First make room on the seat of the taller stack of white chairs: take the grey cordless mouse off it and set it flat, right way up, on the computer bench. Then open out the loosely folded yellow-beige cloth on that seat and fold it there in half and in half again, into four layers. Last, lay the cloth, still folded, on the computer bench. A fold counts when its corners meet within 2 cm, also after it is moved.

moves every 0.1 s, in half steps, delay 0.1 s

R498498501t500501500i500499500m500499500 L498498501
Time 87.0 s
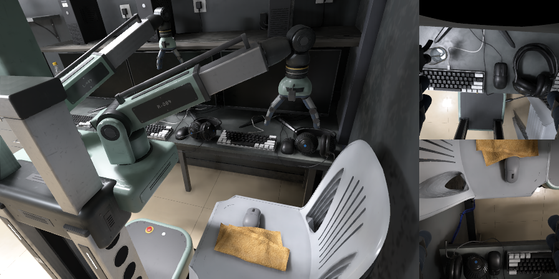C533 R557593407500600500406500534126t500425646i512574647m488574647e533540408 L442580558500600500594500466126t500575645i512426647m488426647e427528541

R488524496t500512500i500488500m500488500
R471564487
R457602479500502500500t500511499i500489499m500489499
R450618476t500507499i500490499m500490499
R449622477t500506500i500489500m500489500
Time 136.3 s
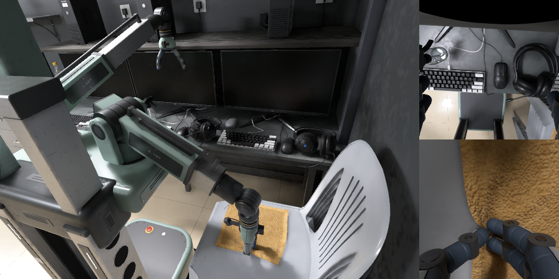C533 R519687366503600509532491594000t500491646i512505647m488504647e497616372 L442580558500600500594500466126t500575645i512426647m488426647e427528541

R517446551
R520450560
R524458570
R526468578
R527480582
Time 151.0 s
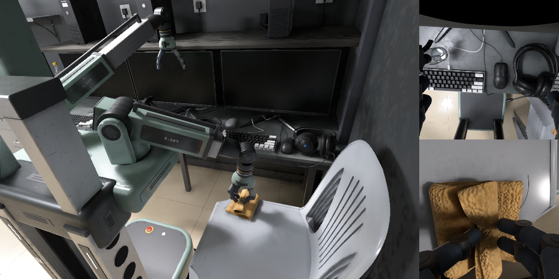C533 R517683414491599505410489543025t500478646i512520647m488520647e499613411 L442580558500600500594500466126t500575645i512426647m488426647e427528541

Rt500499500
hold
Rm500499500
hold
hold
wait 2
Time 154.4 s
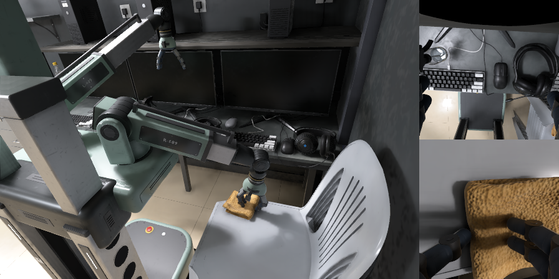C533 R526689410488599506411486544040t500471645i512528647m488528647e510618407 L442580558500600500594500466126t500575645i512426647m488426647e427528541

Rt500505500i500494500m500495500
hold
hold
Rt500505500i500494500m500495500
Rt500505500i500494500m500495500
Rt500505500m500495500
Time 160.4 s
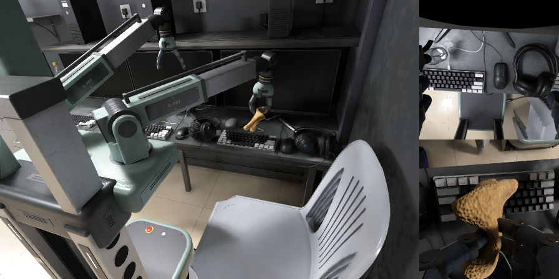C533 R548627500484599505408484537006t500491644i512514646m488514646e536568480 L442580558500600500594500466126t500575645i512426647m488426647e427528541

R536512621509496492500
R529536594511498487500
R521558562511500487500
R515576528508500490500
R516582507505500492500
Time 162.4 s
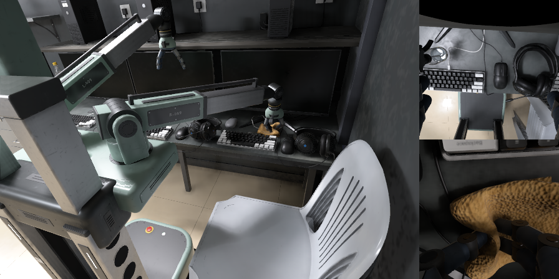C533 R572664516509597522407500536006t500491644i512513646m488514646e546601490 L442580558500600500594500466126t500575645i512426647m488426647e427528541

R498498501i500489496
R497494499t500508496i500493497m500492497
Rt500490500i500508500m500507500
Rt500479501i500516501m500515501
Rt500478501i500517501m500517500
Rt500483501i500516501
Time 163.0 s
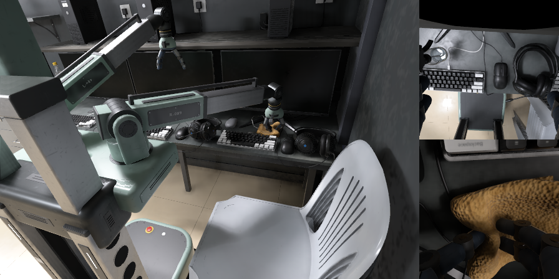C533 R572664516509597521407501536018t500483645i512518646m488519646e545600490 L442580558500600500594500466126t500575645i512426647m488426647e427528541

Rt500494500i500512500m500506500
Ri500509500m500501500
Rt500501500
Ri500503500
Ri500501500
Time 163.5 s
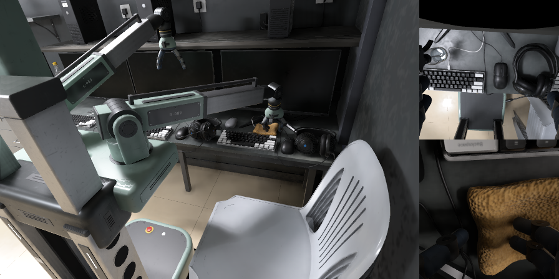C533 R572664516509597521407501536047t500469646i512535646m488530646e545600490 L442580558500600500594500466126t500575645i512426647m488426647e427528541

Ri500499500
Ri500498500
Ri500497501
R500498500i500496501
Ri500496501
Ri500496500
hold
Ri500497500
R499484498
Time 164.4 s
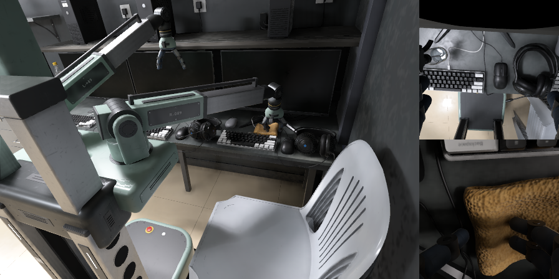C533 R572663516509597521407501536045t500469646i512530647m488530646e545600490 L442580558500600500594500466126t500575645i512426647m488426647e427528541

R498460497i500498500
R495434491t500492500i500508500m500508500
R491420482
R486410466
R479404447
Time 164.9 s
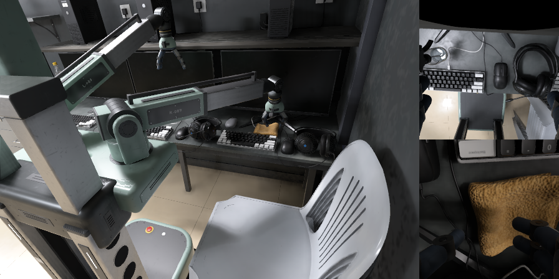C533 R571653514509597521407501536056t500463646i512535647m488536647e545593488 L442580558500600500594500466126t500575645i512426647m488426647e427528541

R474400434
R470398427i500501500
R474416438
R484448463
hold
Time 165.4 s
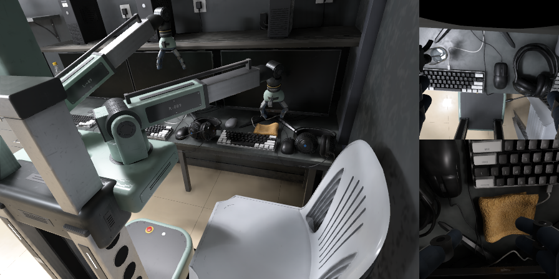C533 R566633501509597521407501536060t500461646i512537647m488538646e539576476 L442580558500600500594500466126t500575645i512426647m488426647e427528541

hold
hold
hold
R483516522490500492500
R466534544482500485500
R453548561473502479500
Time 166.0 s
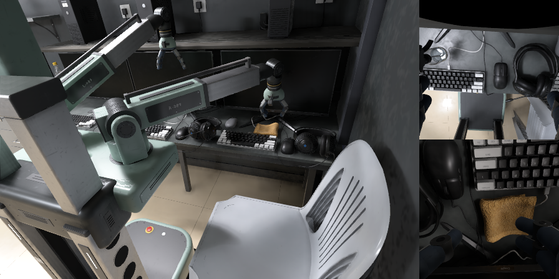C533 R566632500510597520407502536060t500461646i512537647m488538646e538574476 L442580558500600500594500466126t500575645i512426647m488426647e427528541

R451550565472502477500
R451550565472502477500
R451550565470502478500
R452552564470502478500
R455548560473502479500
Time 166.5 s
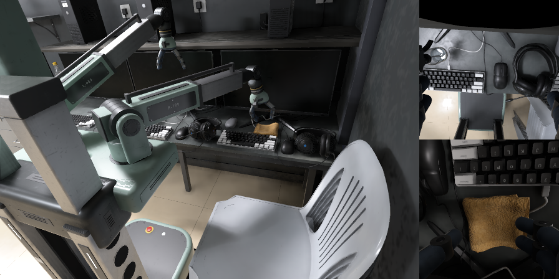C533 R556644513526597500409524535060t500461646i512537647m488538646e521584497 L442580558500600500594500466126t500575645i512426647m488426647e427528541

R468534543482502485500
hold
R494502506496500498500
hold
hold
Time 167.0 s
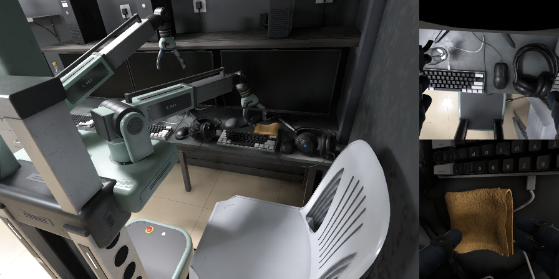C533 R550650521535593488413537532060t500461646i512537647m488538646e512591510 L442580558500600500594500466126t500575645i512426647m488426647e427528541

R502518499
R503536498
R508552498
R508552498
R514538496
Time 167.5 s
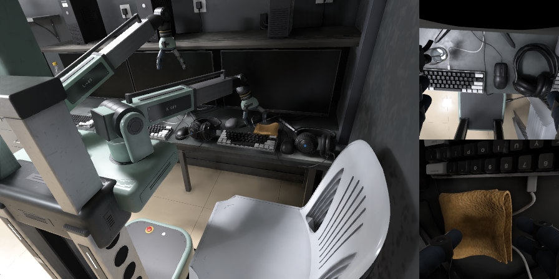C533 R551656521535593487413538531060t500461646i512537647m488538646e512596510 L442580558500600500594500466126t500575645i512426647m488426647e427528541

R516524492
R521508492
R523502491
R523498491
R521496492
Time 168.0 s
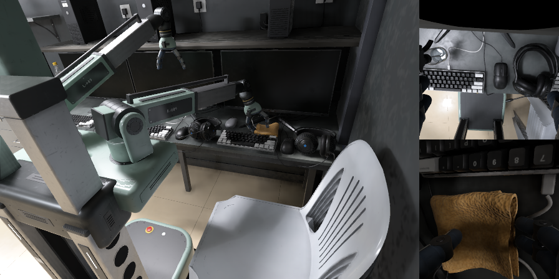C533 R555661520535593487413538531060t500461646i512537647m488538646e516601509 L442580558500600500594500466126t500575645i512426647m488426647e427528541

R513496494
hold
hold
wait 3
R500494500t500503500i500498500m500498500
R500492500501500502500t500509499i500493499m500493500
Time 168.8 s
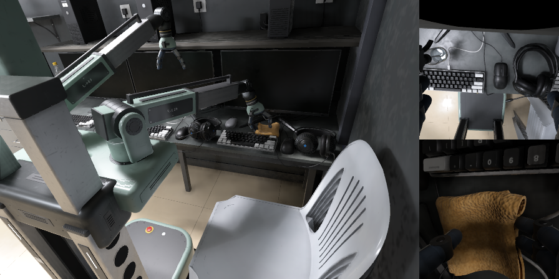C533 R557661519535593487413538531060t500461646i512537647m488538646e518601509 L442580558500600500594500466126t500575645i512426647m488426647e427528541

R502492499503500510500t500505500i500495500m500495500
R502496499507500519500t500505500i500495500m500495500
R503500498510500529500i500498500m500498500
R502504499514500534500t500509499i500494499m500494499
R502506499515500536500t500504500i500495500m500495500
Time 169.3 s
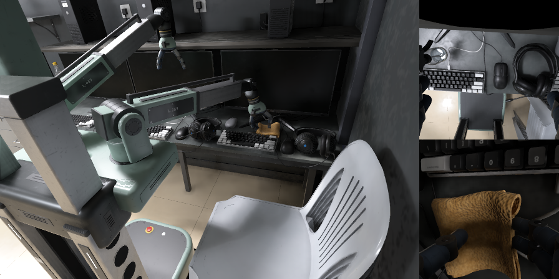C533 R558661519527596490410528532047t500468645i512532647m488532647e523599507 L442580558500600500594500466126t500575645i512426647m488426647e427528541

R500508500516500537500t500505499i500496499
R499506498518500534500t500511497i500490498m500490498
R499506498523498530500t500502500i500499500m500499500
R496504498524498525500t500509498i500493499m500493498
R496504500523498519500t500496502i500502501m500502501
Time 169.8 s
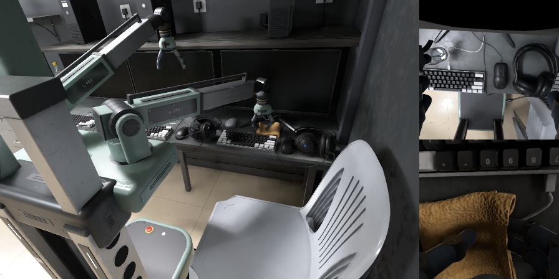C533 R557663519501600502406500534028t500479643i512523645m488523645e537598502 L442580558500600500594500466126t500575645i512426647m488426647e427528541

R496502500516500511500i500501501m500501501
hold
Rt500497501
Rt500497500
Rt500497501
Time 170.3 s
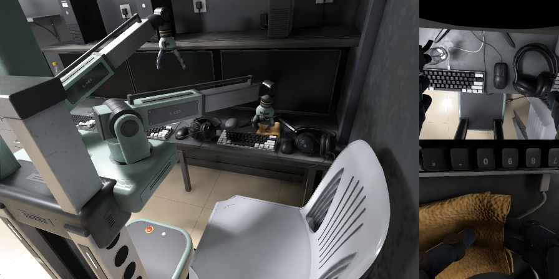C533 R557663519492599513406488533033t500475645i512524646m488525646e541600496 L442580558500600500594500466126t500575645i512426647m488426647e427528541

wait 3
R497500499
Rt500499500
hold
hold
R499500498505500504500t500501500
R501500497509498506500t500507498i500495499m500495499
R502500496510498505500t500513496i500491498m500491498
R505500497509498504500t500517494i500487496m500487496
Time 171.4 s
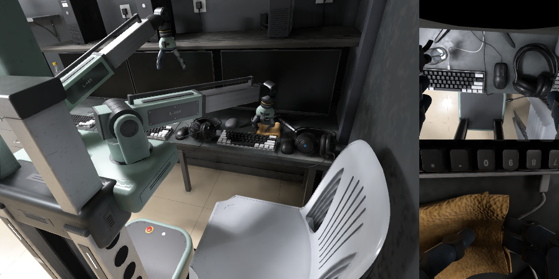C533 R556664518490598516406485532029t500477645i512523646m488523646e542600495 L442580558500600500594500466126t500575645i512426647m488426647e427528541

R507500496511500503500t500514496i500489497m500489497
R509498495512500504500t500509497i500491498m500491498
R507498496t500506499i500494499m500494499
R505496497503500501500t500505499i500495499m500495499
R506494499497500495500i500495499m500495499
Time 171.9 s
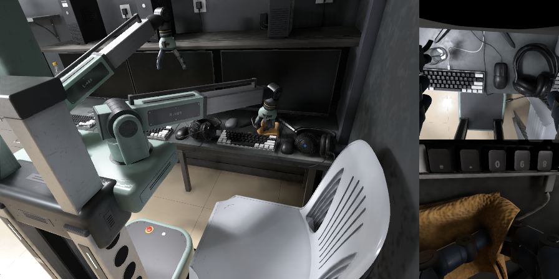C533 R558664518487596523407480530000t500493640i512510643m488510643e545601490 L442580558500600500594500466126t500575645i512426647m488426647e427528541

R506492499493502492500t500505499i500495499m500495499
R504492500493502492500i500494499m500495499
R503492498492502495500t500506498m500495499
R502494499t500507498i500494499m500494499
Ri500493498
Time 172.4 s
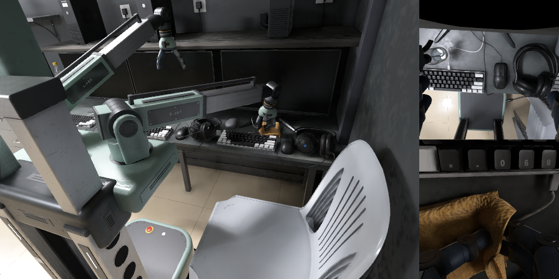C533 R559663517491598519406486532000t500493641i512508644m488508644e544600492 L442580558500600500594500466126t500575645i512426647m488426647e427528541

Rm500494498
Rt500508496i500492497m500493497
Rt500509496m500492497
Ri500492497
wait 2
Ri500491497
R500494500
R502472499
R506446499t500510496m500492497
R508426498
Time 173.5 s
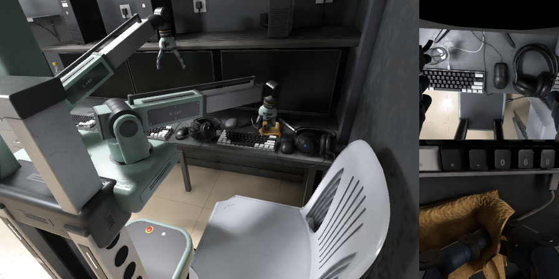C533 R560662517492598518406486532000t500494643i512508645m488507645e544599492 L442580558500600500594500466126t500575645i512426647m488426647e427528541

R508418498i500491496
R507410496t500510495i500490496m500491497
R505400497
R502388496t500511495
R501380497m500491496
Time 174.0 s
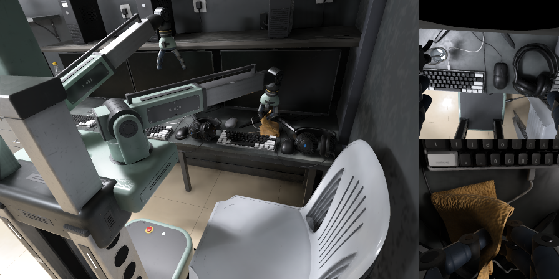C533 R562642517492598518406486532000t500494643i512508646m488507645e546580492 L442580558500600500594500466126t500575645i512426647m488426647e427528541

R498376497502500499500
R498374497
R496374498502500496500
R495374496
R492376491500502496500
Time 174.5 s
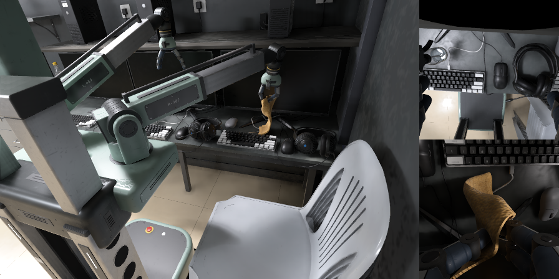C533 R562618516493598519406487532000t500494643i512508646m488507645e545561491 L442580558500600500594500466126t500575645i512426647m488426647e427528541

R486380485497506495500
R479388477495512484500m500490496
R473396474493518474500
R470402469494522466500i500489496
R467410469494524466500
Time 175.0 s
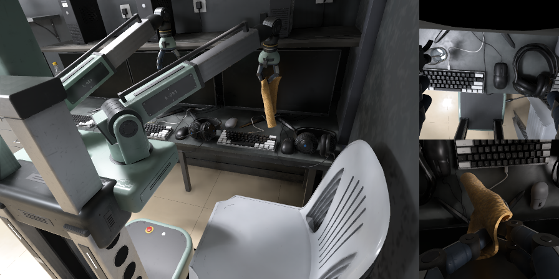C533 R559593512502598518407495538000t500494644i512508646m488507645e537540488 L442580558500600500594500466126t500575645i512426647m488426647e427528541

R476438475497516476500t500512494
Ri500489495
R496490498500502496500
hold
hold
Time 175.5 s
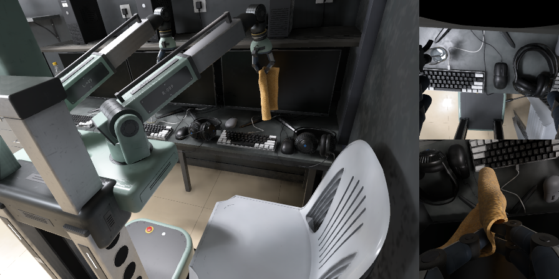C533 R555581508520597514413511547000t500493644i512507646m488507646e524531485 L442580558500600500594500466126t500575645i512426647m488426647e427528541

hold
hold
hold
hold
hold
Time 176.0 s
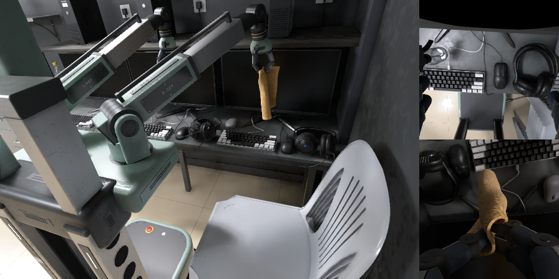C533 R555581508520597514413511547000t500493644i512507646m488507646e524531486 L442580558500600500594500466126t500575645i512426647m488426647e427528541

hold
hold
hold
hold
hold
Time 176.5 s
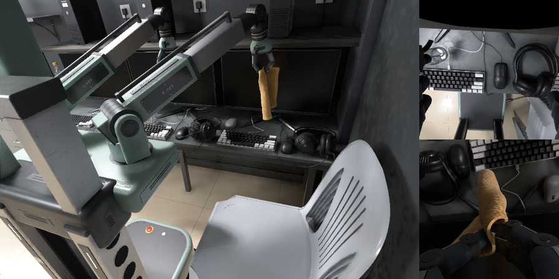C533 R555581508520597514413511547000t500493644i512507646m488507646e524531486 L442580558500600500594500466126t500575645i512426647m488426647e427528541

hold
hold
hold
hold
hold
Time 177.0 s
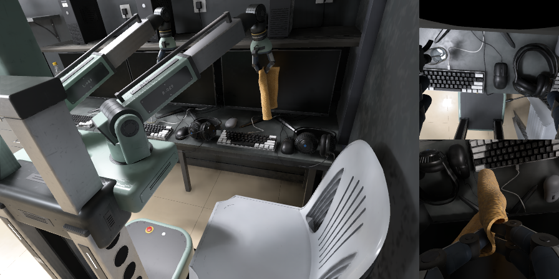C533 R555581508520597514413511547000t500493644i512507646m488507646e524531486 L442580558500600500594500466126t500575645i512426647m488426647e427528541

hold
hold
hold
hold
hold
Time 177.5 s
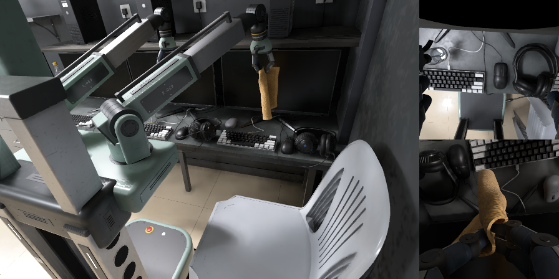C533 R555581508520597514413511547000t500493644i512507646m488507646e524531486 L442580558500600500594500466126t500575645i512426647m488426647e427528541

hold
R478500464500502500500
R456502431500506500500
R438504402501508497500
R433504398501508497500
R435506397501508497500
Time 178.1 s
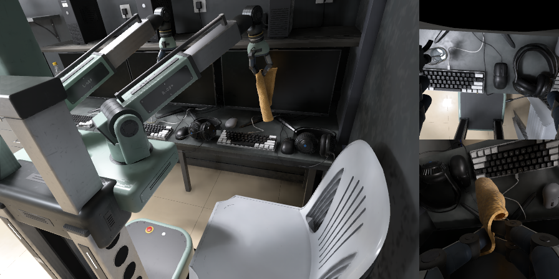C533 R548582497521597514414511550000t500493644i512507646m488507646e515533473 L442580558500600500594500466126t500575645i512426647m488426647e427528541

R434506400500508500500
R434506400500508500500
R434508400500508500500
R438520402501508497500
R441538407500508500500
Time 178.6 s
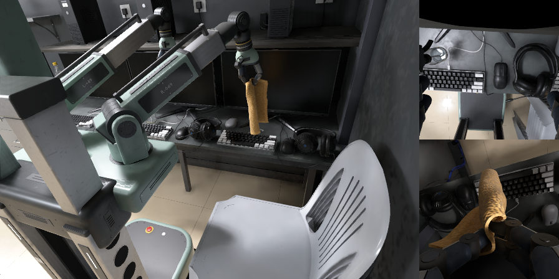C533 R535584474523596514418512555000t500493644i512507646m488507646e499537453 L442580558500600500594500466126t500575645i512426647m488426647e427528541

R449562421496508505500
R459582436494508513500
R470600455492506517500
R479608469492506517500
R485612479492506517500
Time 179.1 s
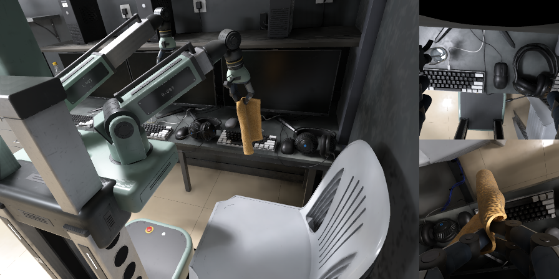C533 R525600459518598510420508559000t500493644i512507646m488507646e494551443 L442580558500600500594500466126t500575645i512426647m488426647e427528541

R487614482492506517500
R489616481492506517500
R489616481493506516500
R487614482493506516500
R488608484492504514500
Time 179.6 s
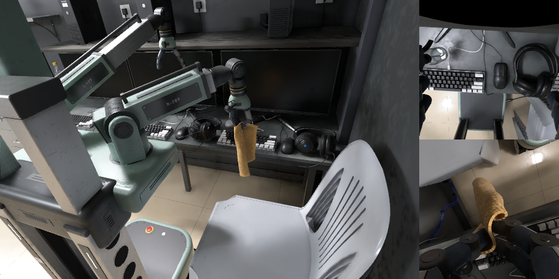C533 R523623455507600504422503562000t500494644i512507646m488507646e496566443 L442580558500600500594500466126t500575645i512426647m488426647e427528541

R491574489
R494538494496502505500
R497508499
hold
hold
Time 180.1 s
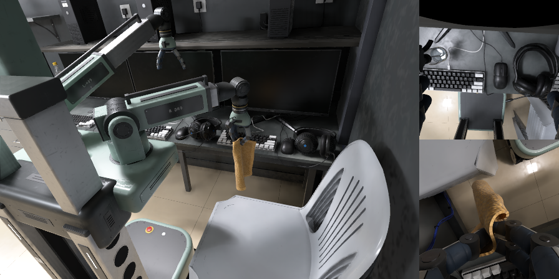C533 R521639452500600500423500564000t500494644i512507646m488507646e498578443 L442580558500600500594500466126t500575645i512426647m488426647e427528541

hold
hold
R498496501
hold
R501496502
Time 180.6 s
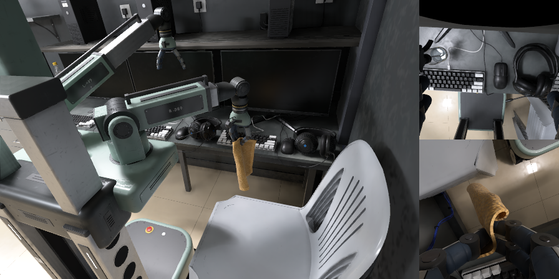C533 R521638453500600500423500564000t500494644i512507646m488507646e498578443 L442580558500600500594500466126t500575645i512426647m488426647e427528541

hold
hold
hold
hold
hold
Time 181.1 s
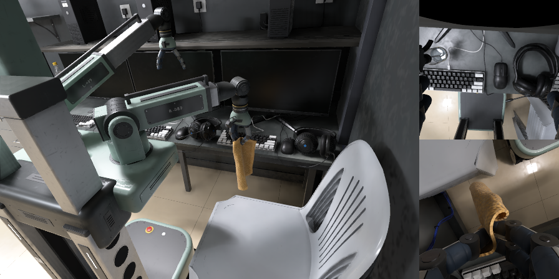C533 R521638453500600500423500564000t500494644i512507646m488507646e498578443 L442580558500600500594500466126t500575645i512426647m488426647e427528541

hold
hold
hold
hold
hold
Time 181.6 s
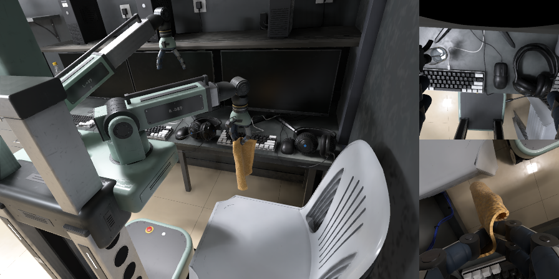C533 R521638453500600500423500564000t500494644i512507646m488507646e498578443 L442580558500600500594500466126t500575645i512426647m488426647e427528541

hold
hold
hold
hold
hold
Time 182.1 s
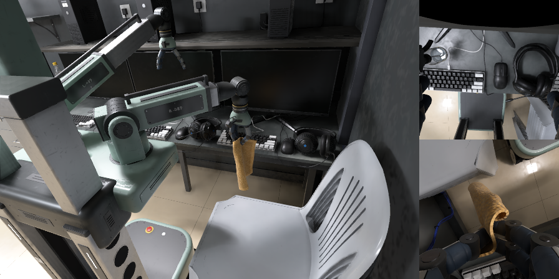C533 R521638453500600500423500564000t500494644i512507646m488507646e498578443 L442580558500600500594500466126t500575645i512426647m488426647e427528541

hold
hold
hold
hold
hold
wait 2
